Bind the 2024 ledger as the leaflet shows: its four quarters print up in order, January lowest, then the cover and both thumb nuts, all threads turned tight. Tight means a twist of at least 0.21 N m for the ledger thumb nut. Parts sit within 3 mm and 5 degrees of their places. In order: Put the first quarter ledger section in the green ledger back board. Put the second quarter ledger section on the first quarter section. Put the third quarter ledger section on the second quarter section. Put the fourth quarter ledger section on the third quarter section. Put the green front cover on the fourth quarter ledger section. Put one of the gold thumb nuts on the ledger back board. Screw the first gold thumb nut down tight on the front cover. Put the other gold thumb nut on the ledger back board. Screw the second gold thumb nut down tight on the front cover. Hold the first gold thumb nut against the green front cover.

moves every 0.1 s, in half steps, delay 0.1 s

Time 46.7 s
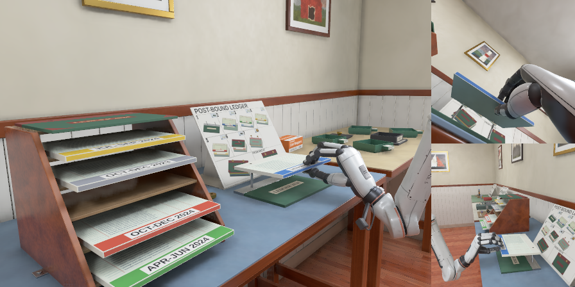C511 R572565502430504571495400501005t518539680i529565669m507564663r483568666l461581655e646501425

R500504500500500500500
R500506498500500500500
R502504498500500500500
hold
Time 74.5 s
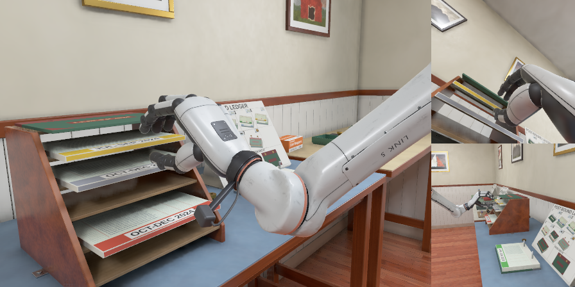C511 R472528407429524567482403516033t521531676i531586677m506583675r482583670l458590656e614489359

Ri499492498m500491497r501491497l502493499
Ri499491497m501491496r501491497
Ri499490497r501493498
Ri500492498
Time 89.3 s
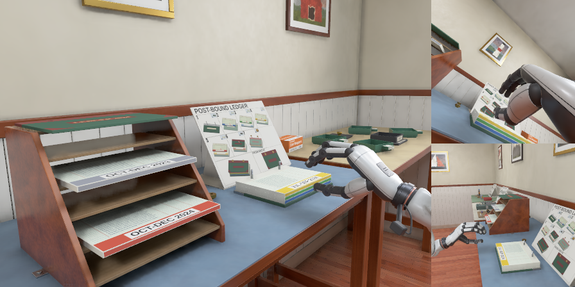C511 R565563461433532568478405523042t521535676i530598678m506598678r483599673l461602655e640474400

R423498420
R423498420502498502500
R425496423
R425496423502498500500
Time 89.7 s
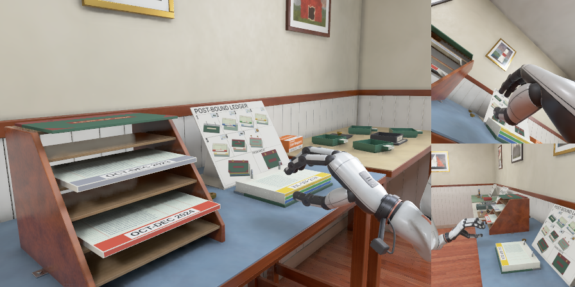C511 R548563445433530568479405522042t521535676i530598678m506598678r483599673l461602655e629477387

R425496421502498502500
R427498423502498502500
R425496423
R427496423502496502500
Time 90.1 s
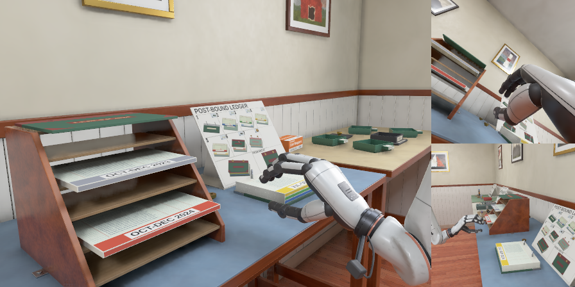C511 R528563426432528568480404520042t521535676i530598678m506598678r483599673l461602655e620481371

R427494423
R427496423
R427496423502498502500
R425496421
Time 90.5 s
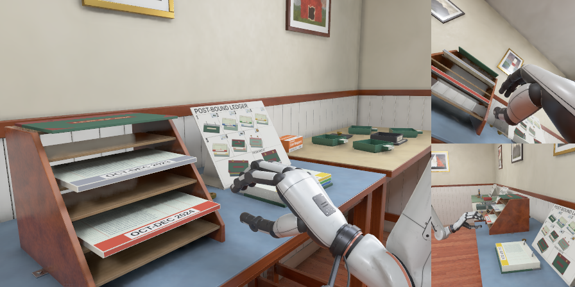C511 R513563411431527567481404519042t521535676i530598678m506598678r483599673l461602655e616486363

R427496425502498500500
R432494429502496502500
R442496436
R456496452
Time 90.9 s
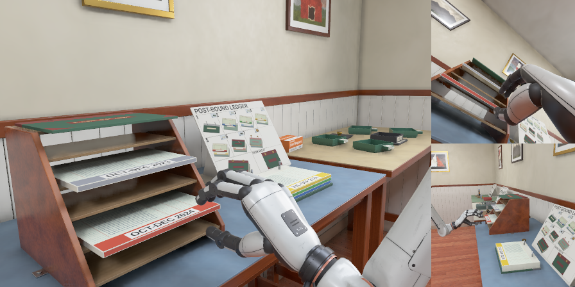C511 R495563393430525567483403517042t521535676i530598678m506598678r483599673l461602655e611496351

R469496467
R485496485
R498496498502498500500
R504496502
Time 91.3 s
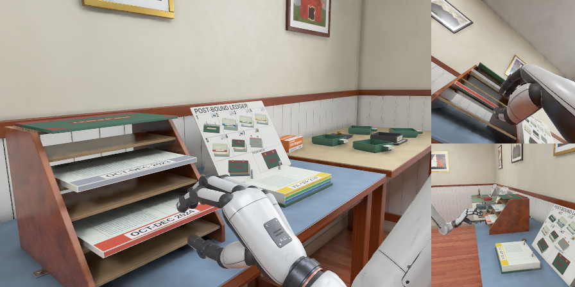C511 R491562388430525567482403517042t521535676i530598678m506598678r483599673l461602655e610499349

hold
hold
hold
R504496502
hold
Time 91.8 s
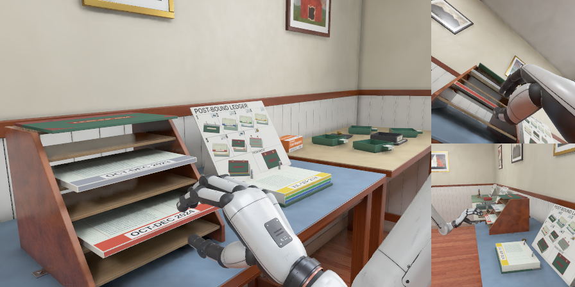C511 R491562389430524567482403516042t521535676i530598678m506598678r483599673l461602655e610498349

R504498502
hold
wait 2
Rt500496500i501494500m499494501r498494501l498493501
Ri502494501m499491499r498490498
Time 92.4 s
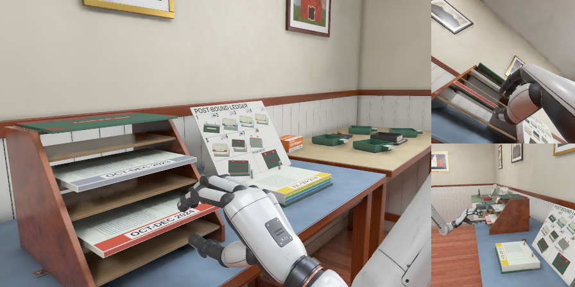C511 R491563389429524567482403516042t521535676i530598678m506598678r483599673l461602655e610498349

Ri501494500m499491498r499489497l499493501
Ri500492499m500490497r501489497l500492500
Ri499491498m501491497r501491498l500492500
Ri499492499m501491498r501492498l500491499
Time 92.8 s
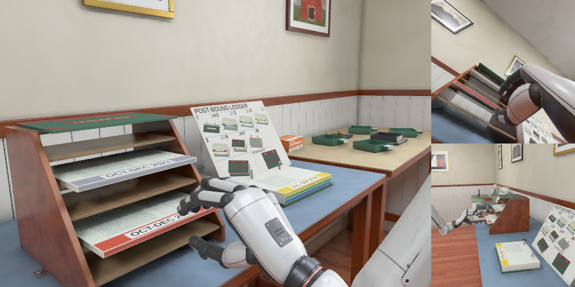C511 R491563389430524567482403516037t521531676i531590678m505587676r481586670l459593656e610498349

Ri499492498m501491497r501491498l502492499
Ri499492498m500492497r501492498l502494499
Ri499491497m500491497r501492498
Ri500492498m500493498r501493497
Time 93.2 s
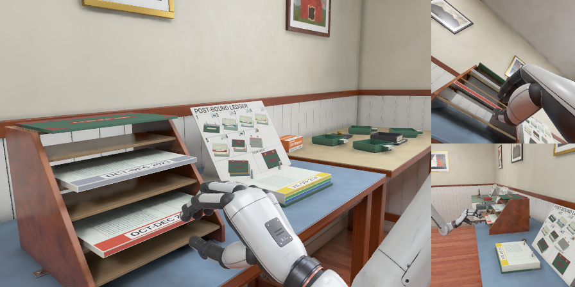C511 R491563389430524567482403516025t521531676i530579675m506575673r482575668l461582655e610498349

Ri500492498r501495498
Ri500494498
R500496502
R489496513
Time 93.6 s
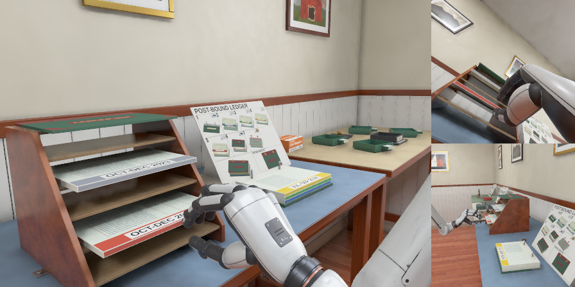C511 R491563389430524567482403516017t521531676i530569673m506568671r484568665l461581655e610498349

R477498526
R471502531
R471500529
R475498526
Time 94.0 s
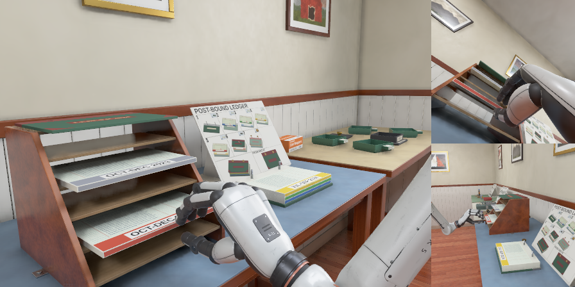C511 R486563394430524567482403516016t521531676i530567672m506568671r484568665l461581655e609502352

R480498524
R480496520
R482496518
R491498511
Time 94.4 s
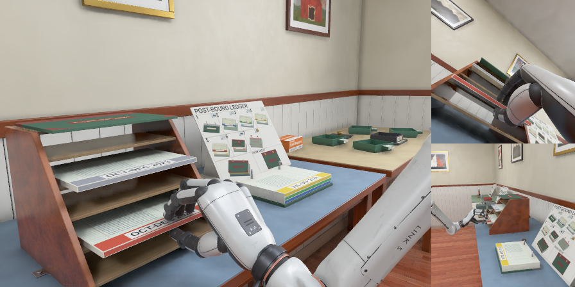C511 R480563400430524567482403516016t521531676i530567672m506568671r484568665l461581655e607506355

hold
hold
hold
Rt499511501i499495497m501494495
Rt497506503
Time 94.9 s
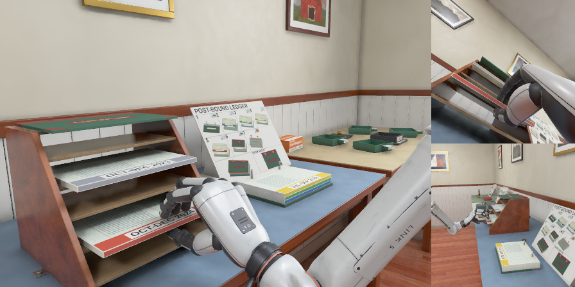C511 R479563400430524567482403516016t521531676i530567672m506568671r484568665l461581655e607507356

Rt498507502i500495497m500494495
Rt497508501i500496497m500497496
R504496500t498513500i500496497m500496496
Rt498516498i499496496m501496495
